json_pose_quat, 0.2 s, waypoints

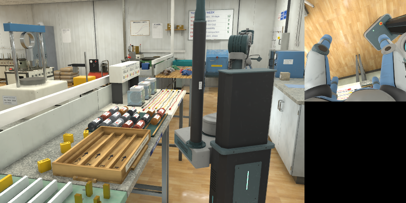R 359 -327 282, 0 0 -100, 0 100 0, 160, tips 0 -93 158, 93 0 158, 0 93 158, -93 0 158. Base. Camera -1032 610 537, 94 -24 -24, -25 -97 -1
{"arm": {"position": [0.359, -0.327, 0.282], "rotation": [0.001, 0.000, 1.000, 0.000], "gripper": 0.160, "thumb": [0.000, -0.093, 0.158], "index": [0.093, 0.000, 0.158], "middle": [0.000, 0.093, 0.158], "ring": [-0.093, 0.000, 0.158]}, "base": [0.000, 0.000, 0.000]}

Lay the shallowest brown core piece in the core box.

{"arm": {"position": [0.360, -0.326, 0.282], "rotation": [0.000, 0.000, 1.000, 0.000]}, "base": [0.006, 0.000, 0.052]}
